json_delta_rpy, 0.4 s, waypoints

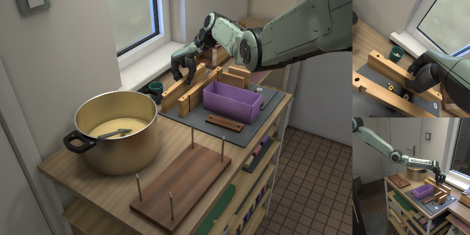R 570 -565 79, 0 0 -100, 97 -26 0, 14, tips 19 41 148, 31 73 150, 8 74 149, -13 48 72. Base. Camera 197 442 703, 30 -74 -60, -94 -35 -4

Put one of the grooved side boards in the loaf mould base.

{"arm": {"position": {"x": 0.0, "y": -0.2, "z": 4.3}, "grip": 0.00, "thumb": {"thumb_x": 3.3, "thumb_y": 27.6, "thumb_z": -10.8}, "index": {"index_x": -2.8, "index_y": -15.4, "index_z": -5.5}, "middle": {"middle_x": -0.6, "middle_y": -12.9, "middle_z": -5.9}, "ring": {"ring_x": 0.0, "ring_y": 1.6, "ring_z": -3.7}}}
